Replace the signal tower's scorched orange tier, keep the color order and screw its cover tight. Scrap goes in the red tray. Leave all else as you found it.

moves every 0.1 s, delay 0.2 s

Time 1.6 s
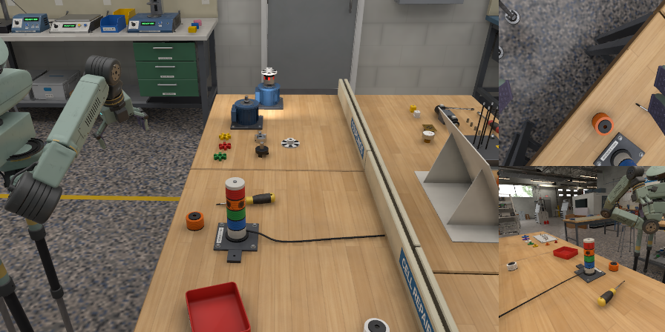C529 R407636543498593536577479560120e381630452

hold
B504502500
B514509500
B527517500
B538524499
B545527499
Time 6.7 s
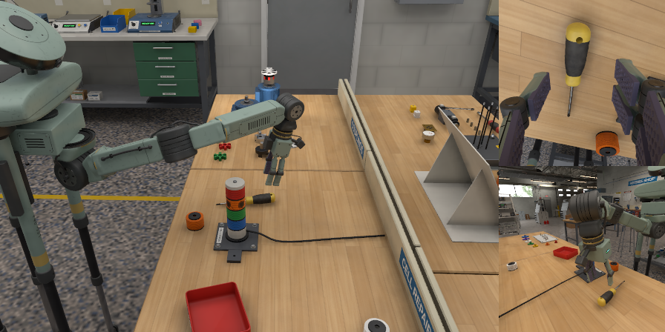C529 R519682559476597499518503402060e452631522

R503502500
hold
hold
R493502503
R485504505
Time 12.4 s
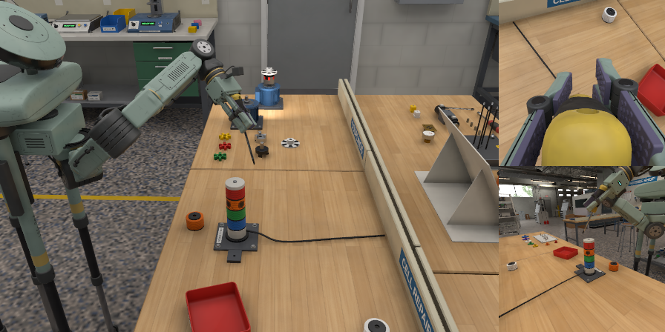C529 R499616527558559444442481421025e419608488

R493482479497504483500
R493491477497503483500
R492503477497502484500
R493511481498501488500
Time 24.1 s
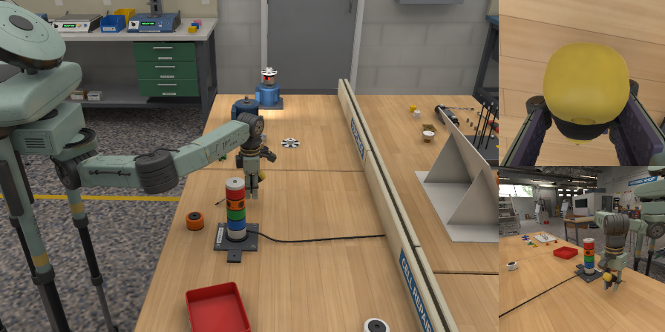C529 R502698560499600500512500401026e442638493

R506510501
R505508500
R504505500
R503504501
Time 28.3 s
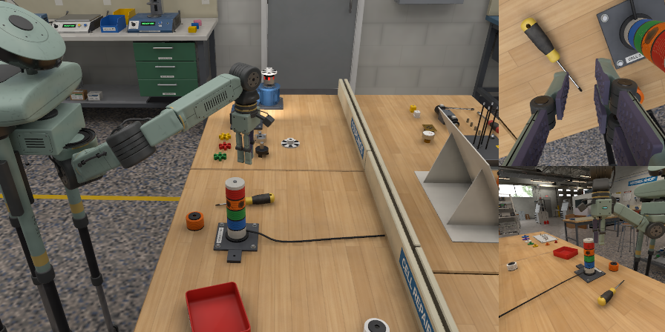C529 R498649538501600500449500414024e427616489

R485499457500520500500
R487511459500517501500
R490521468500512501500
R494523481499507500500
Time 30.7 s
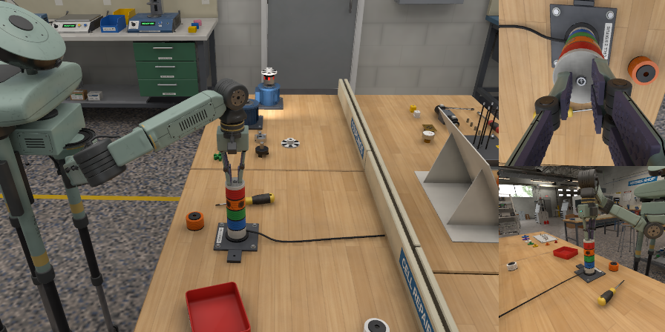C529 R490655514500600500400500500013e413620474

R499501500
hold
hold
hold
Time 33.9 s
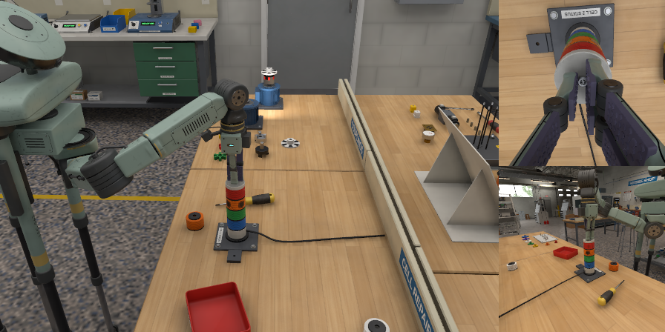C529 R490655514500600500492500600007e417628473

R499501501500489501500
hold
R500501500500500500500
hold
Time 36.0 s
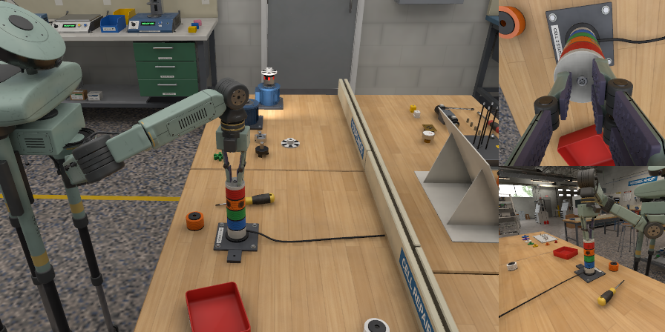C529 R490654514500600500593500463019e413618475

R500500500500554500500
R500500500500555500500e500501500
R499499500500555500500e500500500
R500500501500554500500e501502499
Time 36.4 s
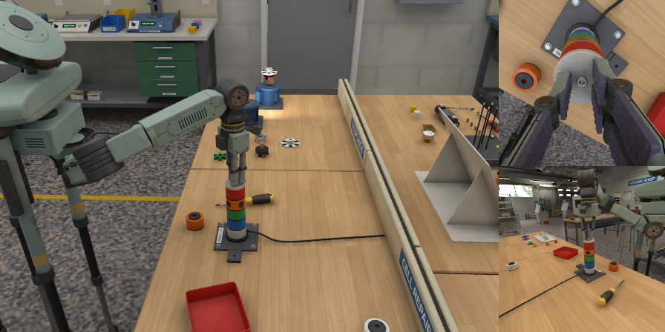C529 R490654514500600500535500406019e412618475

R500500500499554500500e500498501
R500500500500554500500e501501500
R500500500500554500500e500502499
R500500500500554500500e501503499
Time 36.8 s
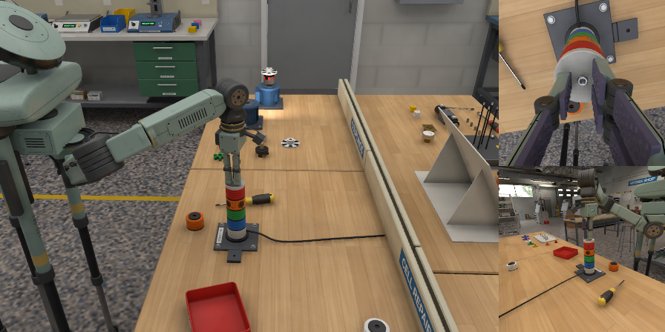C529 R490654514500600500455500411019e412618475

R500500500500555500500e500499500
R500500500500555500500e500500500
R500500500500554500500e500499501
R500501500500555500500e501501500
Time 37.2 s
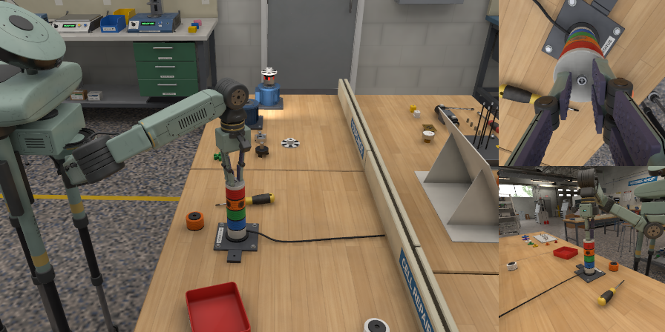C529 R490654514500600500404500472019e412618475

R500500500500554500500
R500500500500551500500
R500501500500532500500e497492503
hold
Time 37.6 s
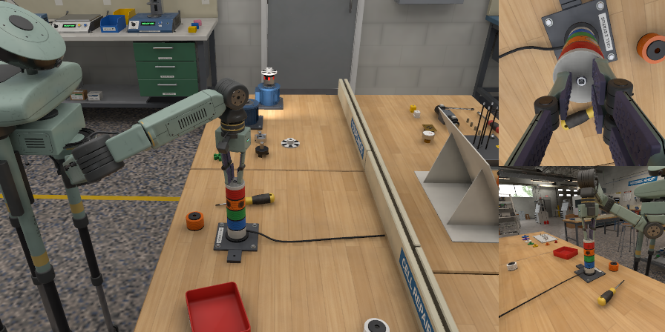C529 R490654514500600500414500551019e411615476

R500502500
R500501500500500500500
R500501500500500500490
R500501500500500500490
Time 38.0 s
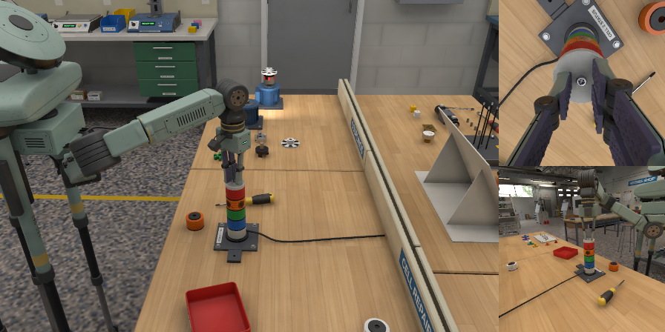C529 R490654514500600500426500567019e411615476

R500501500500500500491
R500501500500499500486
hold
R500500500500500500500
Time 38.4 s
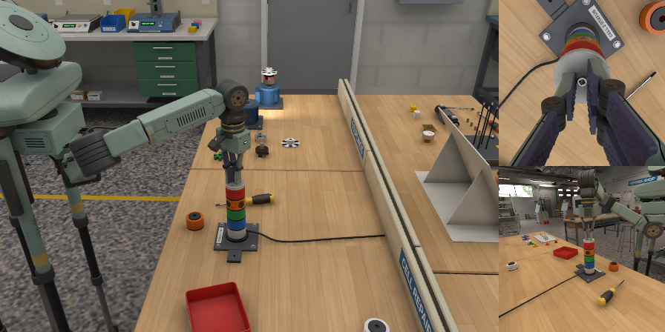C529 R490655514500600500426500567010e411615476

hold
hold
hold
hold
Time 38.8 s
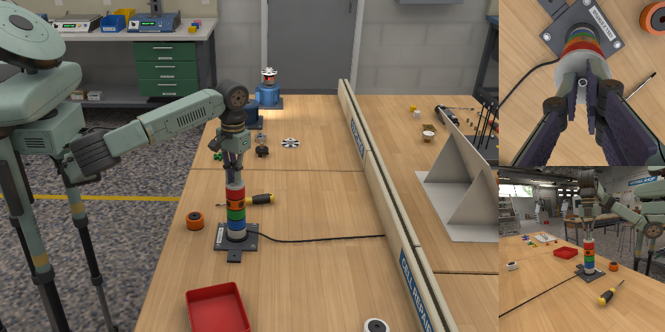C529 R490655514500600500426500567007e411615476

R499500501500487500500
R499500501500465500500
R499500501500450501500
R499500501500445501500
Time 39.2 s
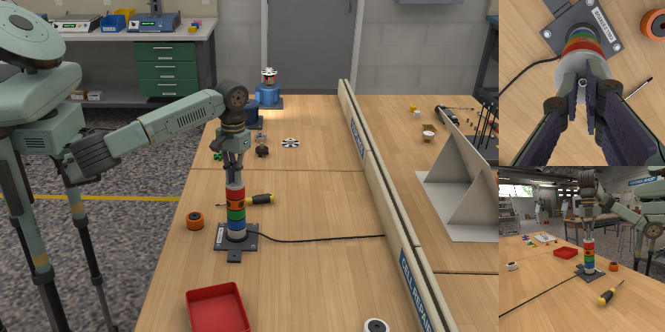C529 R490655514500600500412501547007e412617475

R499500501500444500500
R499500500501444500500e509520495
R499500500501444501500
R499500500500444501500e505511498
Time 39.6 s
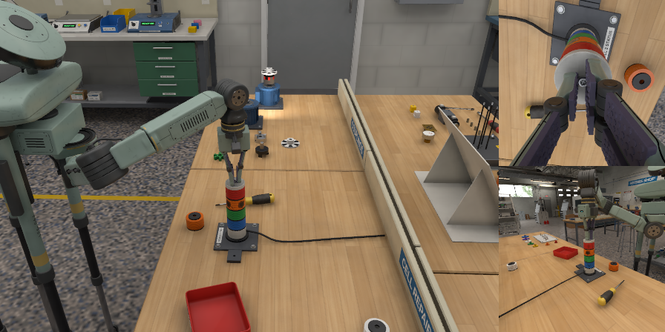C529 R490655514500600500406500467006e415624473

R499500500500443500500e501502499
R499500500500444500500
R499500499500445500500e499499500
R500500499500444500500
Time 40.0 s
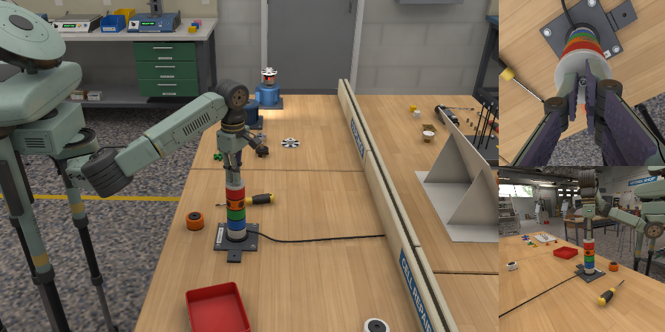C529 R490655514500600500461500408006e417627473

R500500499500444500500e499499500
R500500499500445500500e500498501
R501500499500445500500e501499501
R501500499500446500500e500498501
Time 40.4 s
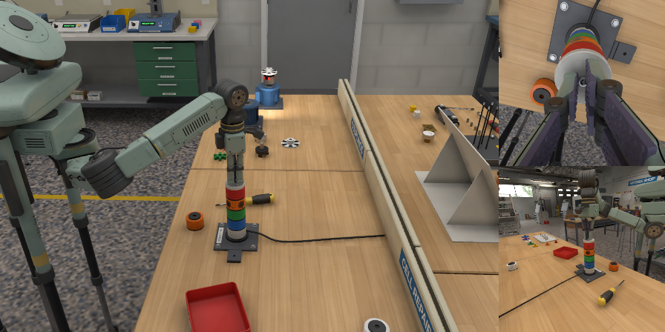C529 R490655514500600500543500410006e417627473

R501500499500446500500
R501500500500445500500e500498501
R501500500500444500500
R501500500500444500500e500498501
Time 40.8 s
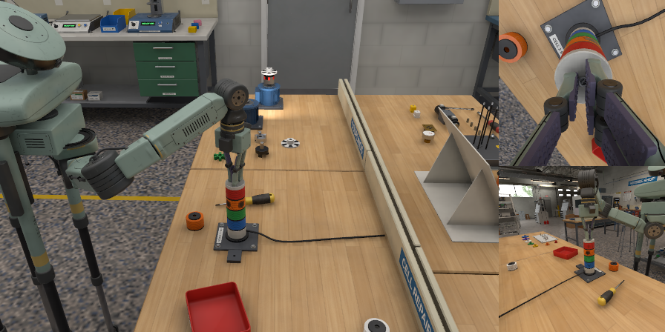C529 R490655514500600500595500470006e417627473

R501500500500444500500e500498501
R501500501500444499500e500499500
R501500501500445499500e500498500
R501500501500445500500
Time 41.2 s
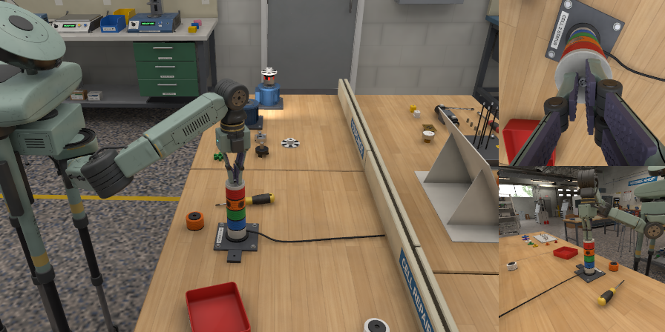C529 R490654514500600500585500552006e417627473

R501500501500444500500e500498501
R501500502500445500500
R500500502500444500500
R500500502500444500500e506511499
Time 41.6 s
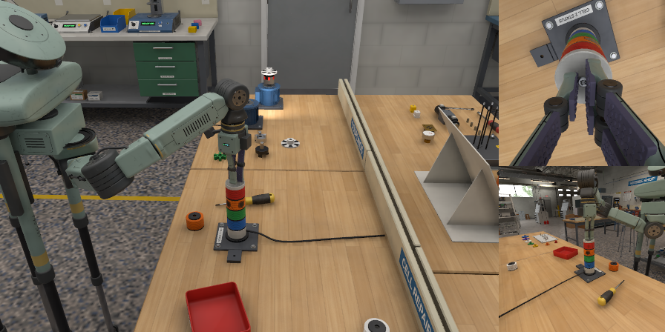C529 R490654514500600500520500598006e417627473

R500500502501458500513
R500500502501480500500
hold
R500501501
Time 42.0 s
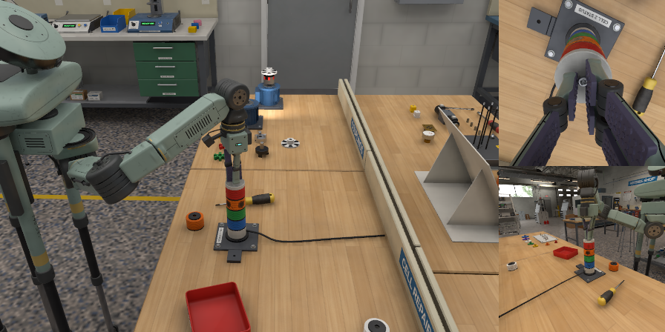C529 R490654514500600500461500592013e419631473

hold
hold
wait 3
R499499500500504500500
R499499500500523500500
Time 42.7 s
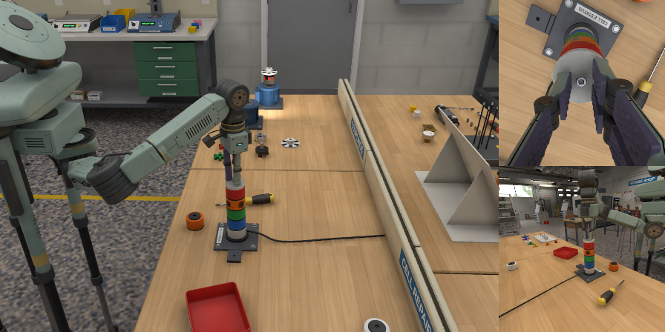C529 R490654514500600500461500592019e419631473

R500499500500543500500
R500500500500553500500
R500500500500555500500
R500500499500555500500
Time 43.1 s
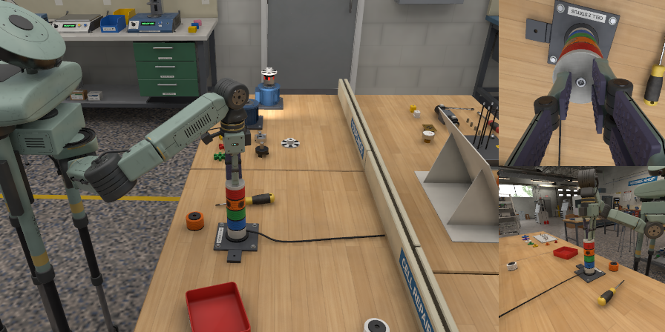C529 R490654514500600500504500600019e417627473

R500500499500554500500e490483503
R500500500500554500500
R500499500500556500500
R500500500500556500500e495491503
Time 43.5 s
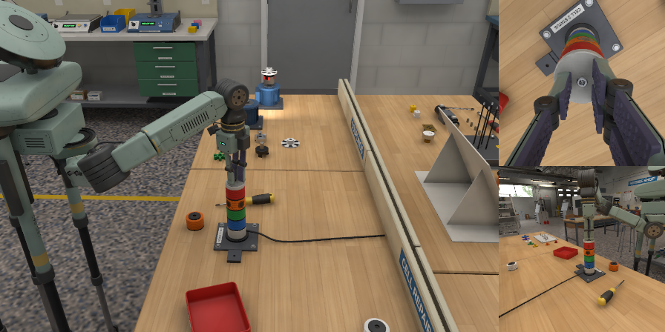C529 R490654514500600500576500565019e414620474

R500500500500555500500e497496501
R500500500500554500500e501503499
R500500500500555500500e500500500
R500500500500555500500e501502499
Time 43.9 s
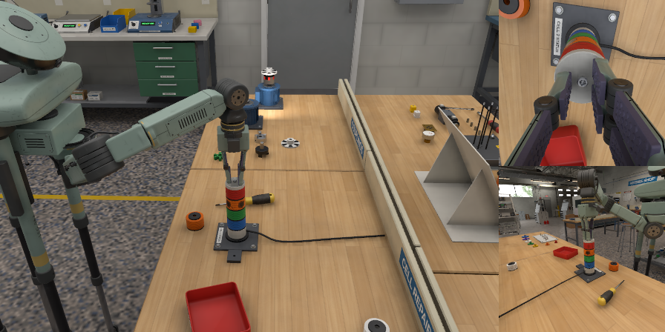C529 R490654514500600500599500487019e412618475

R500500500500555500500
R500500500500556500500e500500500
R500500500499556500500e500500500
R500500500500555500500e501502499
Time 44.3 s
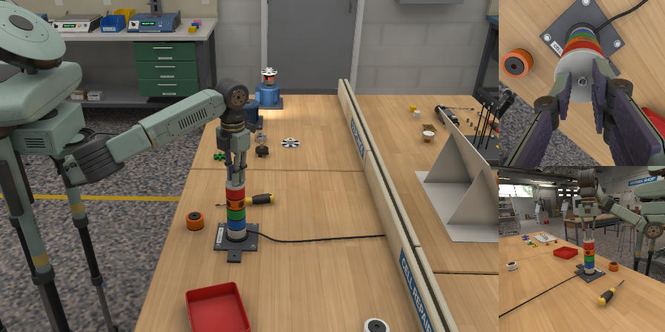C529 R490654514500600500557500418019e412618475

R500500500500555500500e499498501
R500500500500555500500e500501500
R500500500500555500500e499498501
R500500500500555500500e501501500
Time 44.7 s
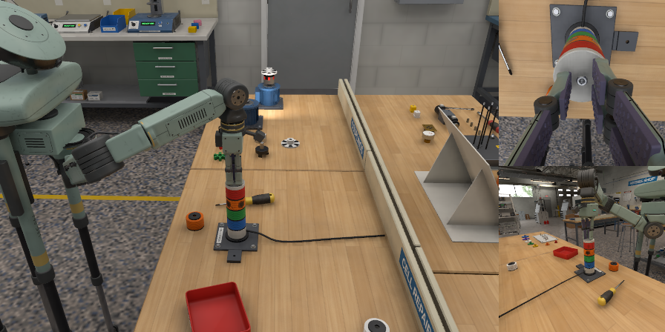C529 R490654514500600500477500403019e412618475

R500500500500555500500e501501499
R500500500500556500500e502503499
R500500500500554500500e500500500
R500500500500554500500e501500500
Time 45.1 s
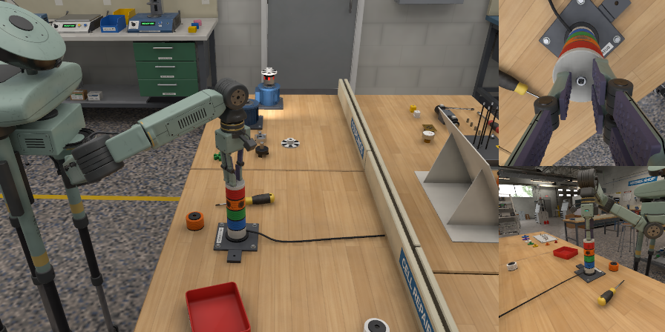C529 R490654514500600500412500452019e412618475

R500500500500555500500
R500500500500555500500e495488505
R500500500500552500500e499496502
R500501500500533500500
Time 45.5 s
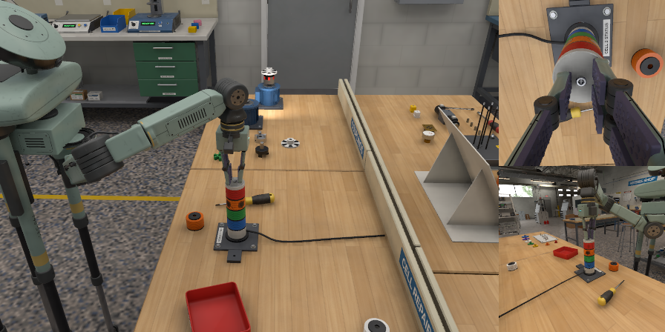C529 R490654514500600500405500532019e411615476

Re502504499
hold
hold
R500500500500500500500
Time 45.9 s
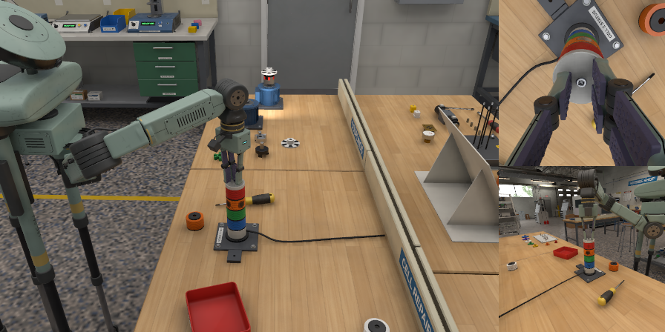C529 R490654514500600500425500566019e411616476

R500500500500500500481
hold
hold
hold
hold
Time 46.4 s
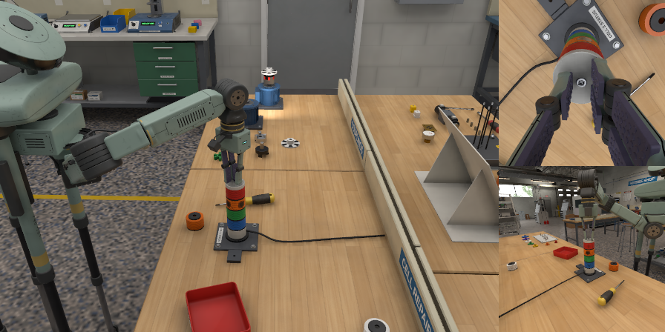C529 R490654514500600500425500566011e411616476

hold
hold
hold
R499500501500488500500
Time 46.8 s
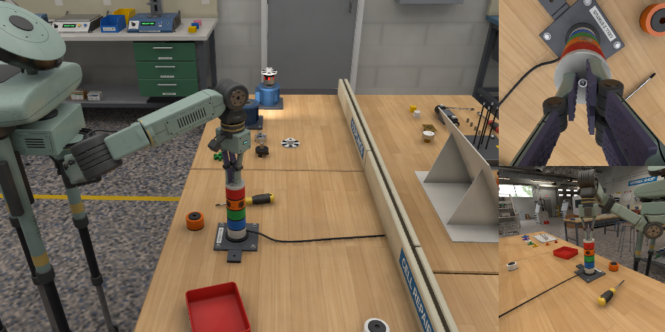C529 R490654514500600500425500566007e411616476

R499500501500465501500
R499500501500450501500
R499500501500446500500
R499500501500444500500
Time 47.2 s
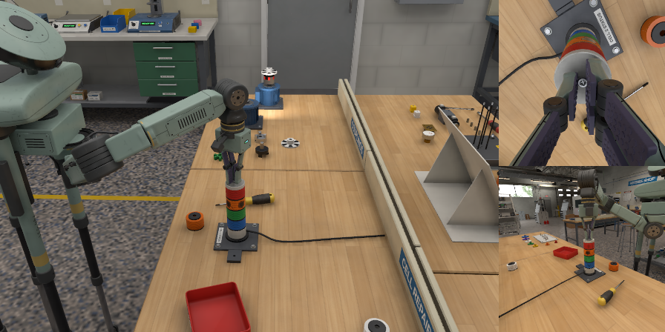C529 R490654514500600500407500537007e413620475

R499500500500444501500
R499500500500444501500
R498500500500445501500e503505499
R498500500500444500500
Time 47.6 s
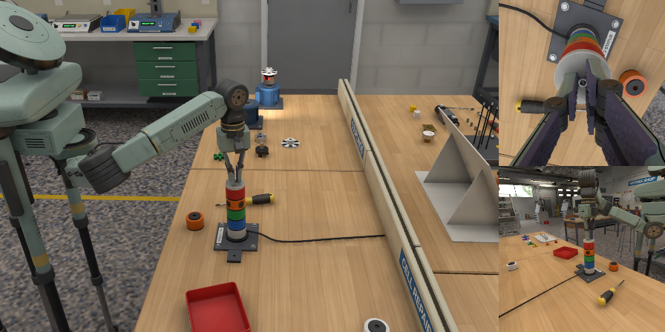C529 R490654514500600500410500456007e417626473

R499500500500445500500e499500499
R499500499500445501500e499499500
R499500499500444500500e500500500
R499500499500444500500e500500500
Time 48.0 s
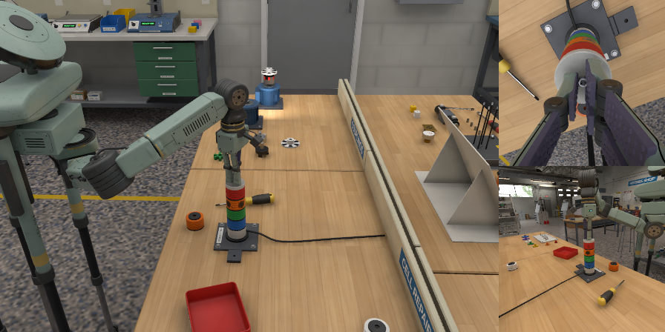C529 R490654514500600500472500404006e417627473

R499500499500444500500
R500500499500446500500e499498500
R500500499500444500500
R500500499500444500500e498498500
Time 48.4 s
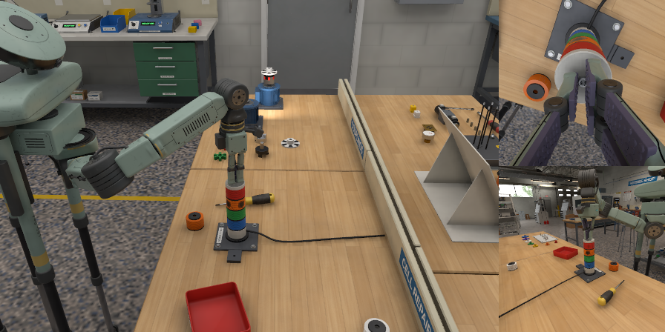C529 R490654514500600500552500415006e417627473

R500500499500445500500e499498500
R501500499500445500500e500500500
R501500500500445500500e500498501
R501500500500444500500
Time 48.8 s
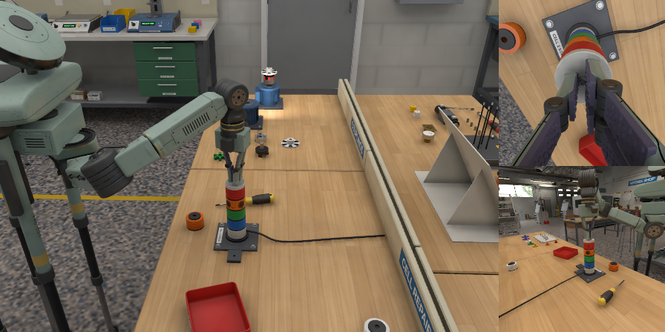C529 R490654514500600500598500481006e417627473

R501500500500444500500e499499500
R501500500501445500500
R501500500501444500500e499498500
R501500501500444500500e500498501
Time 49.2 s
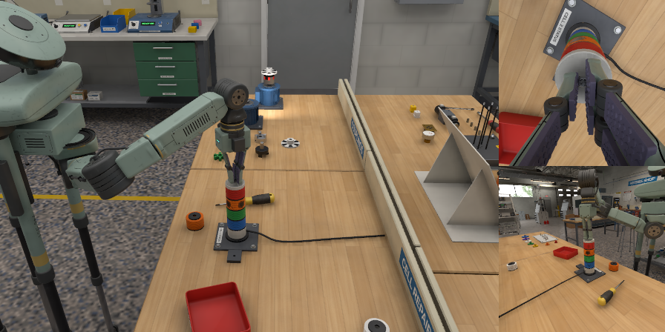C529 R490654514500600500580500561006e417627473

R500500501500445500500
R500500501500445500500e501500501
R500500501500446500500
R500500501500457501513e503504500
